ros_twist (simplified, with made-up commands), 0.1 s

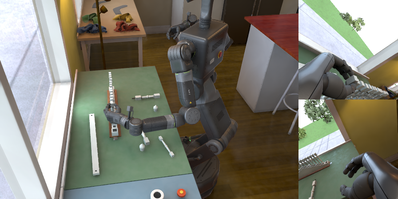R 371 -293 1077, -22 84 -50, 97 25 0, 24, tips 15 27 124, 24 66 125, 6 66 125, -10 40 66, -22 39 59. L 258 500 977, 73 -68 -5, -68 -73 2, 16, tips 16 -31 125, 24 -61 126, 6 -62 125, -10 -42 56, -22 -41 51. Base. Camera -608 1332 1893, 48 -65 -59, -81 -59 0

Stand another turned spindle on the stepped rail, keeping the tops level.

right_twist: {linear: {x: 0.000, y: 0.000, z: 0.000}, angular: {x: 0.00, y: 0.00, z: 0.00}}
right_gripper: {position: 0.024}
right_thumb: {thumb_x: 0.000, thumb_y: 0.000, thumb_z: 0.000}
right_index: {index_x: 0.000, index_y: 0.000, index_z: 0.000}
right_middle: {middle_x: 0.000, middle_y: 0.000, middle_z: 0.000}
right_ring: {ring_x: 0.000, ring_y: 0.000, ring_z: 0.000}
right_little: {little_x: 0.000, little_y: 0.000, little_z: 0.000}
left_twist: {linear: {x: -0.001, y: -0.003, z: 0.086}, angular: {x: 0.00, y: 0.00, z: 0.00}}
left_gripper: {position: 0.023}
left_thumb: {thumb_x: 0.000, thumb_y: 0.000, thumb_z: 0.000}
left_index: {index_x: -0.001, index_y: -0.013, index_z: 0.000}
left_middle: {middle_x: 0.000, middle_y: -0.010, middle_z: 0.000}
left_ring: {ring_x: 0.001, ring_y: 0.006, ring_z: 0.021}
left_little: {little_x: -0.002, little_y: 0.005, little_z: 0.015}
cmd_vel: {linear: {x: 0.000, y: 0.000}, angular: {z: 0.00}}
